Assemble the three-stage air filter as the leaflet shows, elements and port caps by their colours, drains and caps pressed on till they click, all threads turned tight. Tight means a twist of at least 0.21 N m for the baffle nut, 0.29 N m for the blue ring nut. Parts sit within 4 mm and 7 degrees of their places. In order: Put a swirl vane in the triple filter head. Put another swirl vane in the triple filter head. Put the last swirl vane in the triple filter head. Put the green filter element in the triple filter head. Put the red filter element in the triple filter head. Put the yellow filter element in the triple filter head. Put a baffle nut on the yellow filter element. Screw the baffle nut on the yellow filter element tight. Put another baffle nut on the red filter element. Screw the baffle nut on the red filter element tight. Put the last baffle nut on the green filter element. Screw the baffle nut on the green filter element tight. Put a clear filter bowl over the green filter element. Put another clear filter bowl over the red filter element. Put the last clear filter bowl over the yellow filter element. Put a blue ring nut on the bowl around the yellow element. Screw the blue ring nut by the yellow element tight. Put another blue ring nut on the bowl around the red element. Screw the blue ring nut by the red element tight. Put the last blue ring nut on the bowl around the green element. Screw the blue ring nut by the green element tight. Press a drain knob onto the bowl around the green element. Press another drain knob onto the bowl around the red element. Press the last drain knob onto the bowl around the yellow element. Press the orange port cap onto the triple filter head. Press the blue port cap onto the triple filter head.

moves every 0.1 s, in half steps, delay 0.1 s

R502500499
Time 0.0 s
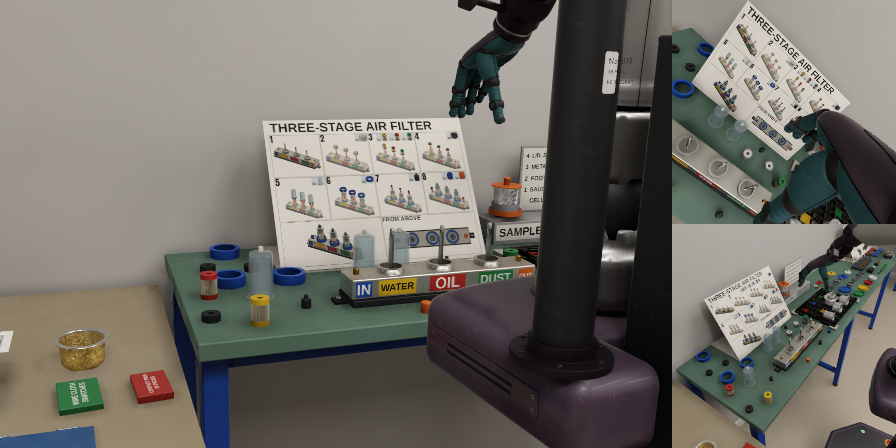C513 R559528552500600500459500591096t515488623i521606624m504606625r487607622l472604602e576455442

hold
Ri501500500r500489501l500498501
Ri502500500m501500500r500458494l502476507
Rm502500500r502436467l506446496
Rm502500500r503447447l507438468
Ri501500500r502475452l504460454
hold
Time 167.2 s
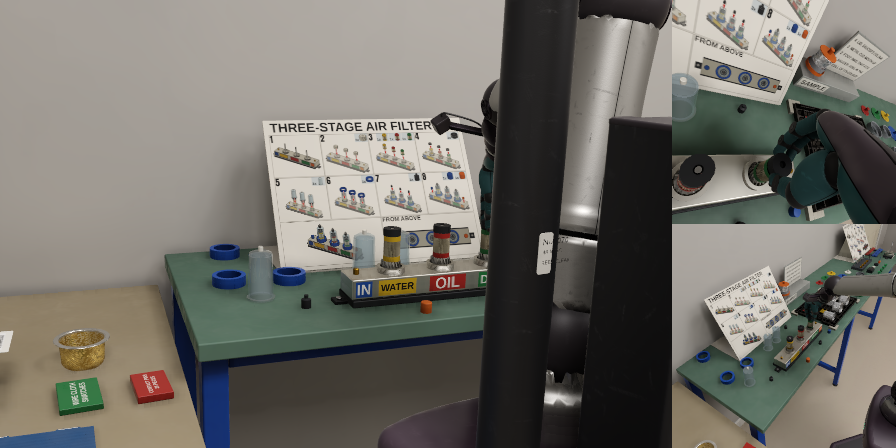C513 R569575561498600499537502593019t515530624i523564625m506564625r490542556l478542551e572491453

R500498497502626496500
R500498497500638497500
R500498497499646496500e474540614
R500498497499652496500
R500498497499654496500
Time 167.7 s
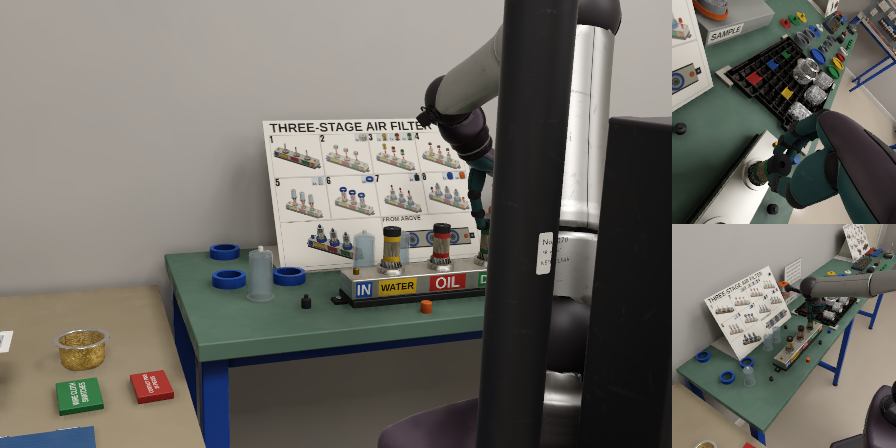C513 R569575562498600500597502526019t515530624i523564625m506564625r490542556l478542551e566496470

R500498497498654497500
R500498497498638497500e480574614
R500498497496614498500t504535485i498482494m499484493r500501499
R500498497496578498500t502518494i499491497m499492497r500501500
Rt500499500i500501500m501500500r500499500
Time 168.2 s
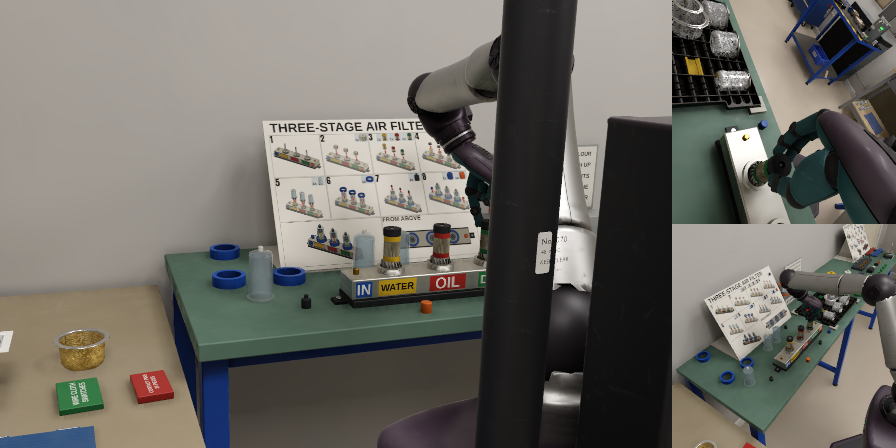C513 R569575562500600501581501442019t515530624i524563625m506564625r490543556l478542551e562508490

R500498497497514500500t500498500i499503500m500502500r500499500
R499498496500496500500t500496500i499505500m501504500
R499498498500476500500t501494500i499507500m500507500r500499502l500499502
R499498498500456500500i500506500r500499503l501498503
R500498497500426500500t500497500i500502500m500503500r500499507l501498506
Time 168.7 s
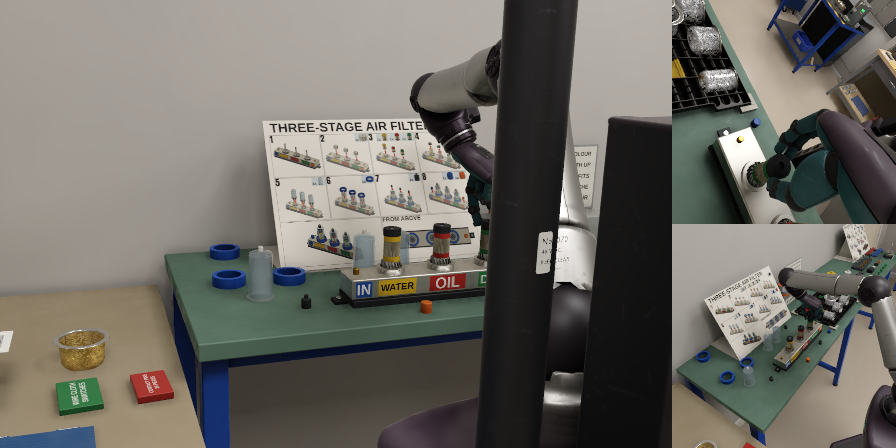C513 R569575562500600500583500445033t515523624i523571625m507570625r490541558l478541553e562508490

R500498497500396500500r500499506l500500504
R502498496500372500500l500500502e523436399
R499498496500358500500t500501500r500500502l500500502
R499498496500354500500r500500502
R499498496502352499500
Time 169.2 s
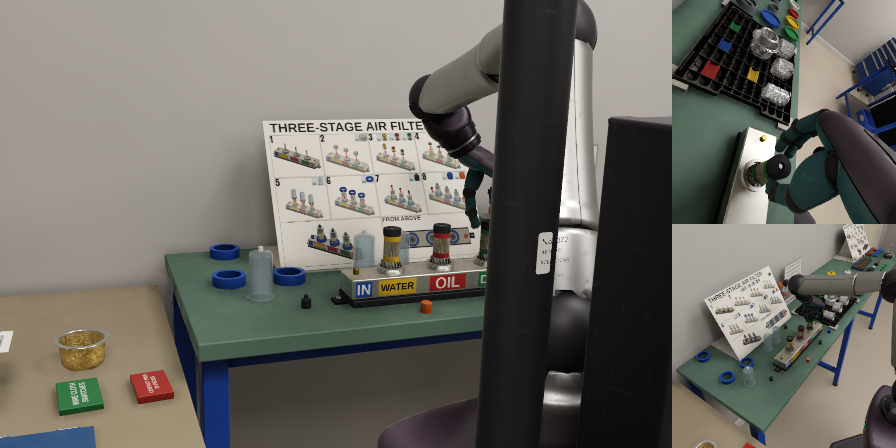C513 R569575562499600499597501524033t515522624i523571625m507571625r490540564l478540558e566496471

R499498496502356499500r500500502l500500501
R499496496502364499500l500500501
R500496497503374500500e531482428
R502496499503384500500
R504496499504392502500l501499501
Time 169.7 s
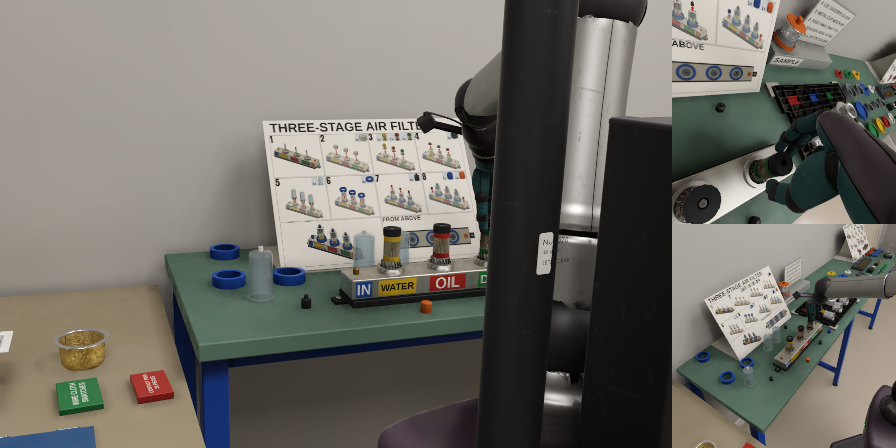C513 R568575561500600498539502592033t515523624i523571625m507571625r490540566l478540559e571491454

R506496501504398502500e575510485
R504496502504398502500
R504496502504386502500e646546516
R504494502502372503500
R504492502504362505500
